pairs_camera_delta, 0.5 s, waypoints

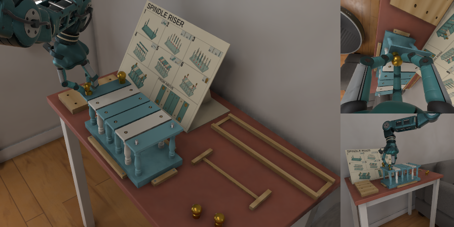R -239 -82 1060, 25 68 69, 87 -47 15, 22, tips 0 -20 152, 17 10 152, -17 10 152. Base. Camera 763, 1 -78 -62

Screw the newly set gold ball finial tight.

position x=+0 y=-2 z=+1 rotation rx=-0.4 ry=+51.2 rz=+40.2 grip=-15 thumb thumb_x=+0 thumb_y=+9 thumb_z=-4 index index_x=-11 index_y=-7 index_z=-6 middle middle_x=+12 middle_y=-7 middle_z=-6 | base forward=+0 left=+0 turn_left=+0.0
